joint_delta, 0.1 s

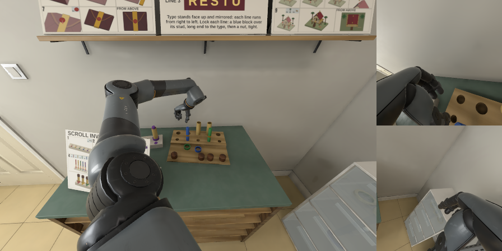R joints 74 83 -41 124 81 -89 59, 543 -205 431, 0 0 -100, 100 0 0, 96, tips 17 -13 122, 29 106 123, 6 107 125, -18 107 121. L joints 58 95 -69 75 -114 87 -79, 489 618 181, -1 1 -100, 23 -97 -1, 38, tips 17 -19 123, 26 -74 124, 6 -74 125, -13 -40 66. Torso joints 667. Base. Head 52 37. Camera 103 69 636, 49 63 -60, 79 -62 0

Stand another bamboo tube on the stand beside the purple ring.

R500501500500501500500500 L533424512447469520482501t500500500i500500500m500500500r500500499 B500500500
